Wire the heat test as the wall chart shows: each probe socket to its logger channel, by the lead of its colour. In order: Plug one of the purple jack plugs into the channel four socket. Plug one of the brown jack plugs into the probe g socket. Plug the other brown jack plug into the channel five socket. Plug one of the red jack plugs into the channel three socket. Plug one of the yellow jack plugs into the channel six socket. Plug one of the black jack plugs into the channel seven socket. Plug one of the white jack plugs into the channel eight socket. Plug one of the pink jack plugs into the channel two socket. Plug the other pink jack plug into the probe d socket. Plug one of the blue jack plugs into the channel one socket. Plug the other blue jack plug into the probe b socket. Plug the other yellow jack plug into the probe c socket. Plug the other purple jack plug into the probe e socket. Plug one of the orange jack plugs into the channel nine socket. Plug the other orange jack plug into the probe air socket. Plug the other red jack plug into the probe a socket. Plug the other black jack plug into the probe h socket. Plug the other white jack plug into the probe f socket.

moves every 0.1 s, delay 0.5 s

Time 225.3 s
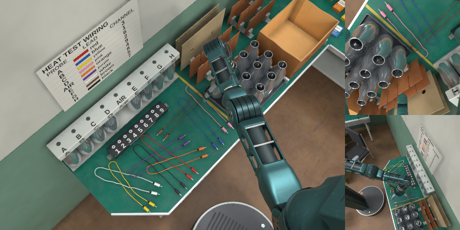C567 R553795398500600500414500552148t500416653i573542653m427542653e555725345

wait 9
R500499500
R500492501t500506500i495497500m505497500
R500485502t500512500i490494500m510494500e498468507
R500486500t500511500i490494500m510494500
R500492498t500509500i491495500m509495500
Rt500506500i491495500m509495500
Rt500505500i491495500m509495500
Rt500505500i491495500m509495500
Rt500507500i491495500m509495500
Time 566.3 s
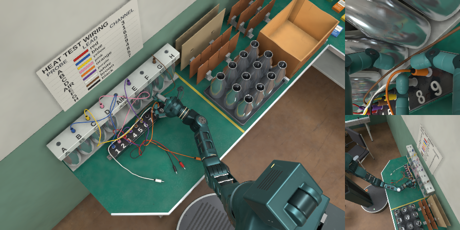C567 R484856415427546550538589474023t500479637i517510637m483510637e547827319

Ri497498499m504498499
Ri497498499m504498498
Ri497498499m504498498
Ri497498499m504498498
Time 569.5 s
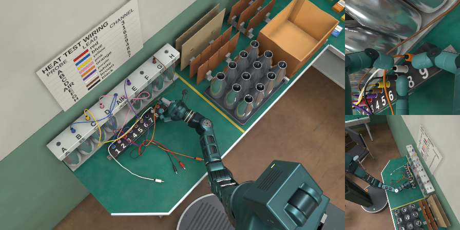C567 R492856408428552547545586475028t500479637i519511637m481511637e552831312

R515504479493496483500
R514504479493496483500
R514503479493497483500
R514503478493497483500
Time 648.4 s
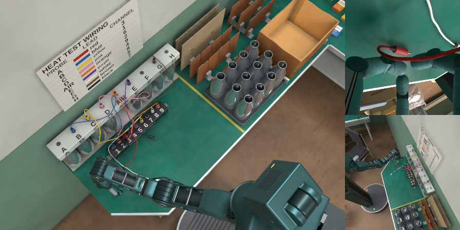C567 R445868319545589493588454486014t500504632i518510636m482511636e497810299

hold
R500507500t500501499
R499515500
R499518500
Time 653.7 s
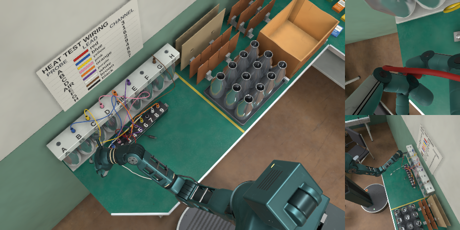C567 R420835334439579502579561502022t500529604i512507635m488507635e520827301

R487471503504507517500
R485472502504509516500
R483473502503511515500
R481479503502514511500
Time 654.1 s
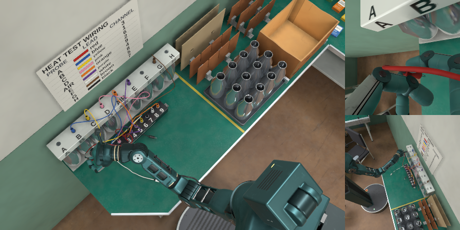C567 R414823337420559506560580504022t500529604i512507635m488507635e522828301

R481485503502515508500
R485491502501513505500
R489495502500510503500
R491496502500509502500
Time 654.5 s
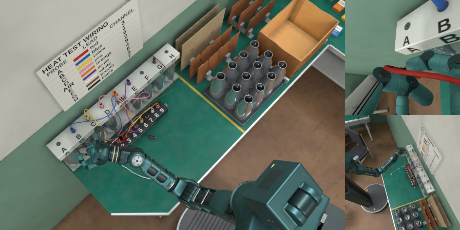C567 R407808340409534521536593502022t500529605i512507635m488507635e520828298

R491499502500509500500
R489501503499511499500
R486502504497515499500
R485504505496518498500
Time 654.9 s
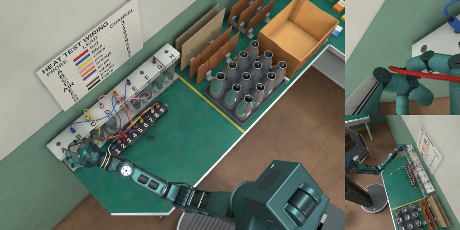C567 R400803341412526539528596498022t500529604i512507635m488507635e514825295

R486505507496518496500
R486506510496514496500
R484506514497508497500
R485506515498504498500
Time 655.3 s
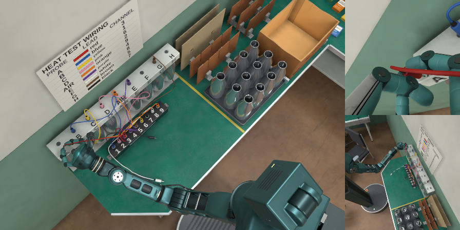C567 R396803343418527551527596492022t500529604i512507635m488507635e507821293

R487506513
R491507508
R496508504
R499507501
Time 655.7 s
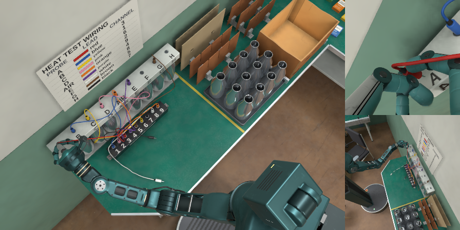C567 R390806347433534566528594481022t500529604i512507635m488507635e496812292

R499503500
hold
hold
R500500500
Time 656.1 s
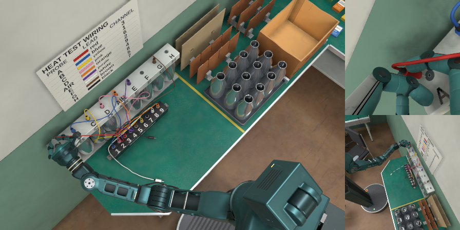C567 R385809352435535568529593479022t500529604i512507635m488507635e492806294

R501502501499500501500
R502504502
R502505501499500501500
R502505499
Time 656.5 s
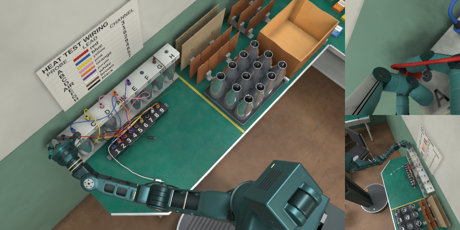C567 R385811352435535567529593479022t500529605i512507635m488507635e492806294

R501506499
R501507499
R501508499
R500509500
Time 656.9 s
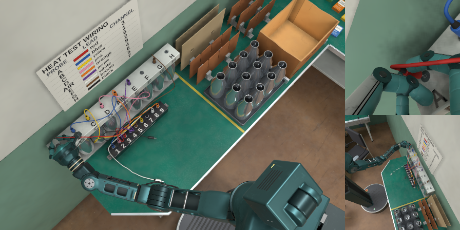C567 R386812353434535567527594478022t500529604i512507635m488507635e492806294

R499509500
hold
hold
hold
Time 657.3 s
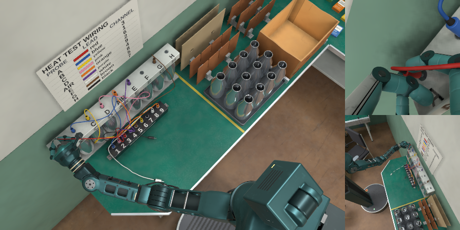C567 R386813352434534567526594478022t500529604i512507634m488507635e492807294

hold
R501509500
R501512500
R501515500t500500501
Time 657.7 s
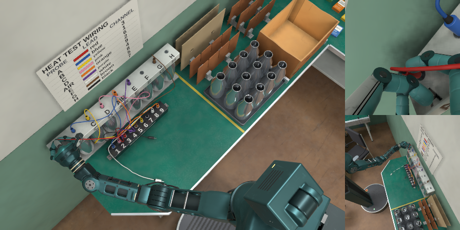C567 R386814352434534567526594478022t500529604i512507634m488507635e492806294

R501517499t500500502
R501517500
R501515501
Rt500499496
R501512500t500497499
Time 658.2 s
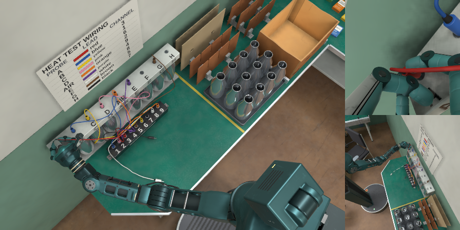C567 R386814352434534567526594478022t500529604i512507634m488507634e492806294

R501509500
R501506500t500501500
hold
Rt500502500
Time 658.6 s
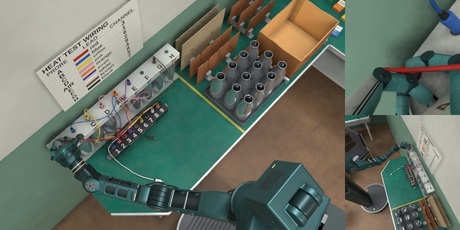C567 R386816352434534567526594478022t500529606i512507634m488507634e492806294

Rt500501501
Rt500500502
R501505500i494497496m506496495
R501503500t500500499i498499499m502499499
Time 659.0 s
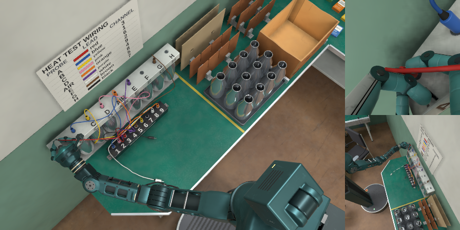C567 R386816352434535567527594478021t500528604i512507634m488507634e492806294

R502500501499500499500t500500499i501500500m499500500
R504494499495500496500t500499500
R505488497491500494500t500498502i502501500m499501500
R505486495493500496500t500497502i502501500m499501499
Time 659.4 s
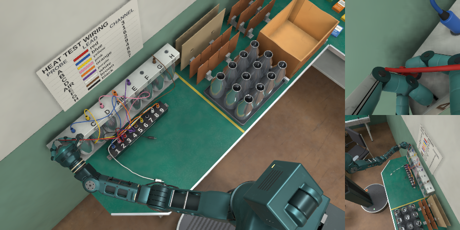C567 R386816352434535567527594478022t500529606i512507634m488507634e492806294

R504487494t500485512i506503500m496503499
R501491498t500465523i511506501m490506500
R497493502t500462524i509505502m492505501
R495496505t500473516i504503502m496502502
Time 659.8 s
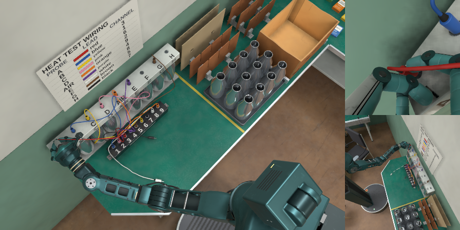C567 R387813352436543564531590471024t500528606i513508635m485509636e493808294

R495499506t500483508i500500501m500500501
Rt500491504i497499500m503499500
R499499501t500494502i496498500m504498500
Rt500497501i496498500
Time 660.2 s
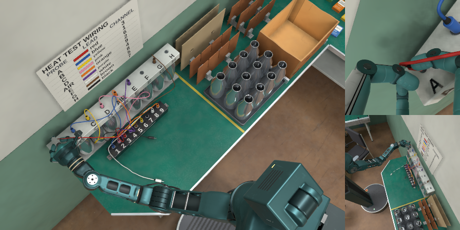C567 R387809351437545563532589469019t500498627i522513635m478513635e493808293

Rt500498501
Ri498499501m502499501
Ri498499501m502499501
Ri497499501m503499501
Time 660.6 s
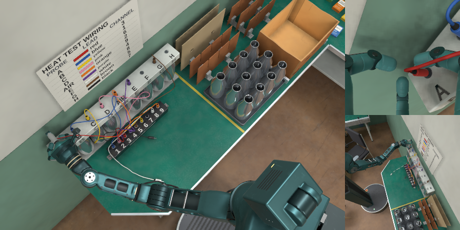C567 R386809352437545563532589469029t500481636i521512636m479512636e492806294

Ri497498500m503498500
Ri497498499m503498499
Ri496498499m504498499
Rm504498499
Ri497498499
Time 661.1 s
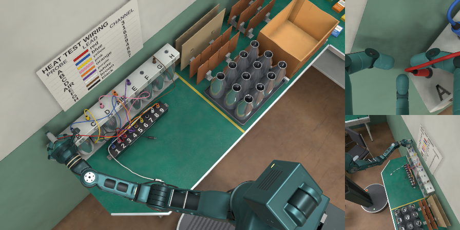C567 R386809352437545563532589469025t500479636i518510637m482510637e492806294

Ri496498499m504498499
Ri496498499m504498499
Ri496498498m504498498
Ri496498498m504498498
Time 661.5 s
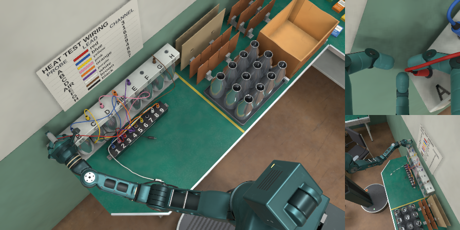C567 R386809352437545563532589469019t500479637i514508637m486508637e492806294

Ri496498498m504498498
R500500500
R500505500i496498498m504498498
R500511500
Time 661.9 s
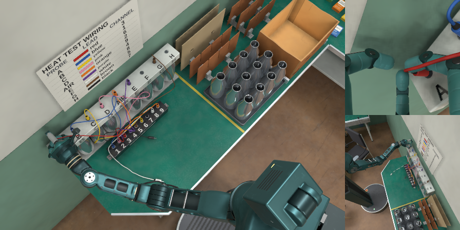C567 R386809352437545563532589469012t500479637i510506636m491505635e492806294

R500516499i496498498m504498498
R500520499m504498498
R499521501
R498522502
R498522502i498499499m502499499
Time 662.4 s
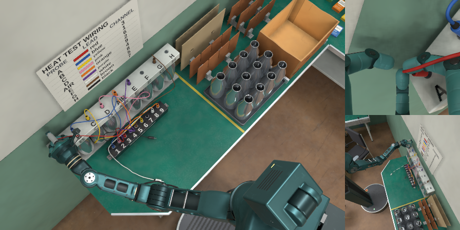C567 R386810352437544563532590469010t500479637i508505635m493504634e492806294

R499521501
R499512501
R500506500
R500504500
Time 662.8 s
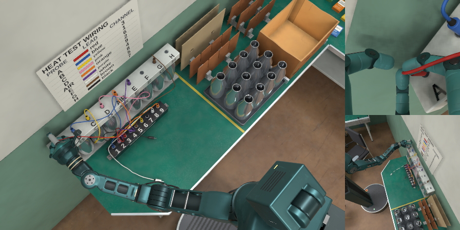C567 R386811352436543564531590469009t500479637i508505634m493504633e491805294

hold
hold
R501503500t500503500i508505503m491505504
R502502499t500499500i513507503m485508504
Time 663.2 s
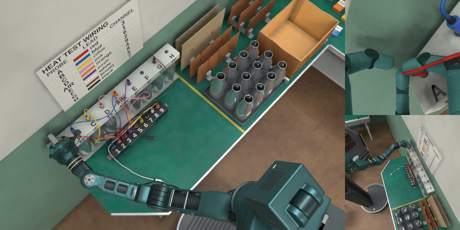C567 R386812352437545563532590469009t500479637i508505633m493504633e491805294

R504501495t500499500i514508503m484509504
R508496489i507504501m492505501
R514495480i501500500m499500500
R520496473i498499500
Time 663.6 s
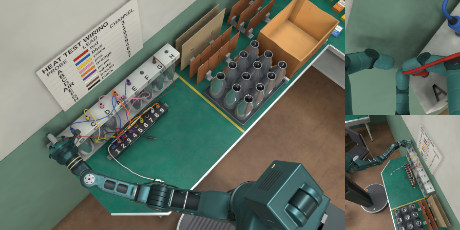C567 R386811352437545563532589469010t500480636i509505634m492504633e492806294

R526500471502499501500i498499500m503499500
R532506473504498502500i498499500
R540514482507496502500
R546520492509495503500
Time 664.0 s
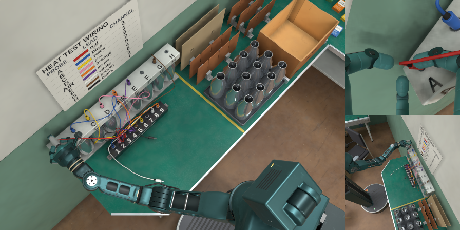C567 R389811347437545563532589468030t500478636i521512637m479512637e495811291

R548524500508493502500
R548525505507492500500
R548525508506491498500
R547525510504490497500
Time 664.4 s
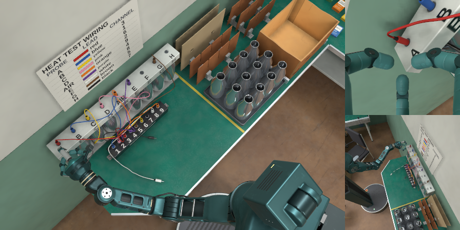C567 R403813336434540563532592475027t500478636i519511637m481511637e510824285

R547523511502491495500
R548521511502491494500
R549518509501491494500
R550517508500492492500
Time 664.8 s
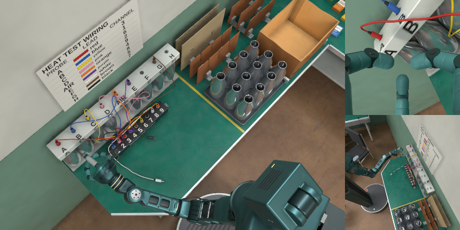C567 R424824337426533559533594489026t500478637i518511636m482511637e535836284

R550516507500494490500
R550515505501495489500
R547515505501496487500
R544516507500498484500
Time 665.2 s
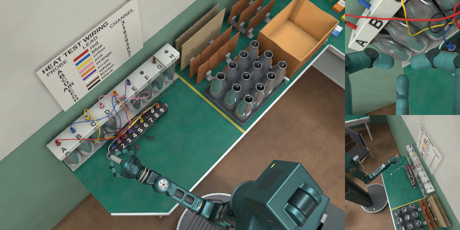C567 R446833341421538548542591497026t500478637i518510636m482511637e554839279

R536518511499500482500
R528519514498501482500
R520519518498501482500
R514520521497502481500
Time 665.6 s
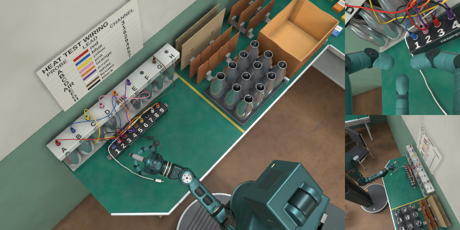C567 R468840343425550542556583502026t500478637i518510636m482511637e564838270

R507520525497502481500
R502520527497502481500
R496520528496501482500
R491520529495501482500
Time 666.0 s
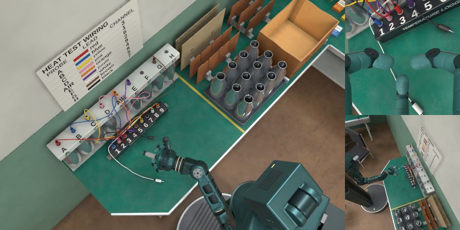C567 R482849349441569541576565500026t500478637i518510636m482511637e561838271

R488519528495501483500
R487517526496501484500
R489513519497500487500
R493509512498500491500
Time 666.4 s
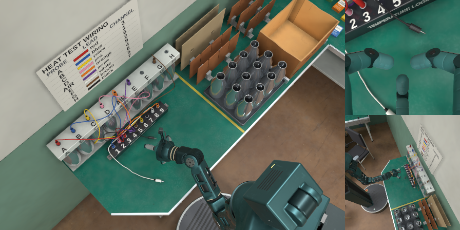C567 R484858360464585538591541495026t500478637i518510636m482511637e553838285

R497505506
hold
hold
Rt500505505
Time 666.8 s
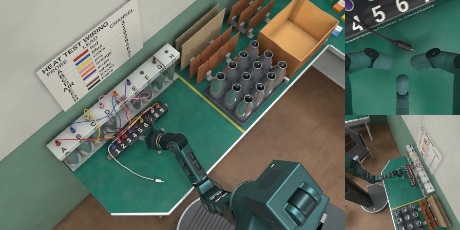C567 R479866371486594532598517492026t500478637i518510636m482511637e542834300

Rt500507508
Rt500513501
Rt500521489
Rt500521488
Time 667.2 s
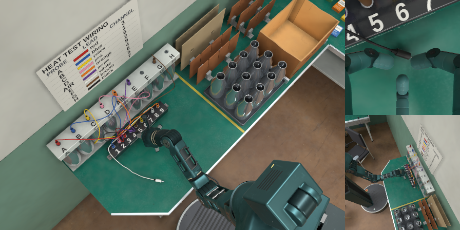C567 R479868373489594532599514492026t500478637i518510636m482511637e540833302

Rt500520486
Rt500517485
Rt500516484
Rt500514485
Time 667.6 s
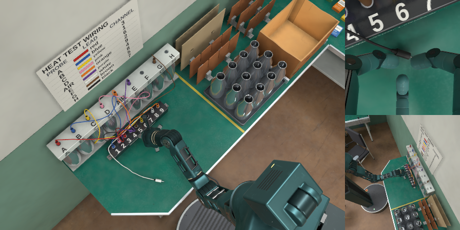C567 R479868373489594532599514492017t500493639i518510636m482511637e540833302

Rt500512487
Rt500508491
hold
R499501500
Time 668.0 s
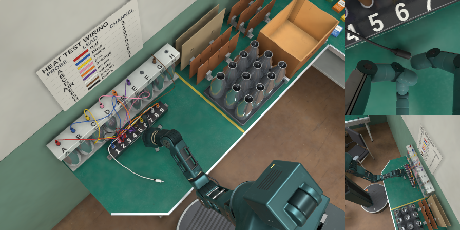C567 R479868373489594532599514492023t500517619i518510636m482511637e540833302

R497505502498500499500
R494510505496500498500
R491514507495501497500
R490515507496501498500
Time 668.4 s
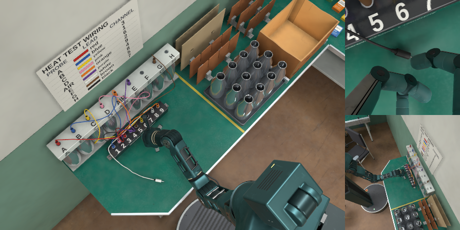C567 R479868373489594532599514492031t500529607i518510636m482511637e540833302

R491514505498500499500t500500499
R493511503t500499498
R497506501
hold
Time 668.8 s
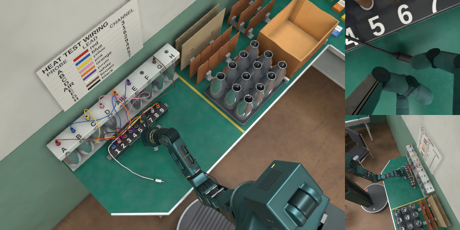C567 R476872375492596527599511491031t500529606i518510636m482511637e537832305

R500500500
Rt500501501
Rt500501502i493496502m507496502
Rt500501502
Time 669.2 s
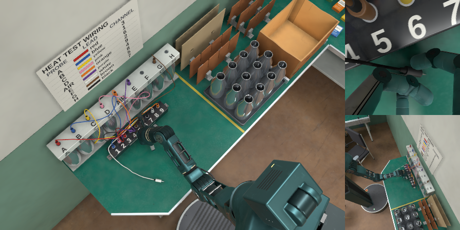C567 R473877376493597525599510490031t500529604i518510636m482511637e535830308

Ri488493492m512493492
Ri488493490m512493490
Rt500499498i488493490m512493490
Ri488493490m512493490
hold
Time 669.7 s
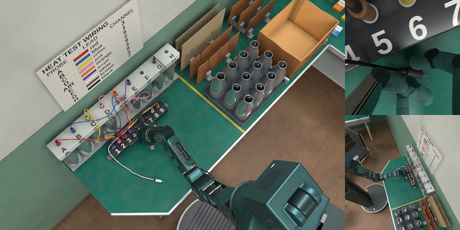C567 R473877376493596525599510491025t500529606i514508638m486508639e535830308

Ri488493490
Rm512493490
hold
hold
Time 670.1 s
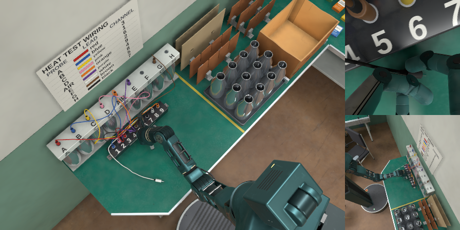C567 R473877376493596525599510491021t500529605i512507635m488507636e535830308

R507494501498499499500
R515487501496499497500
R519484501496499497500
R520484501496498497500
R522486501496497496500
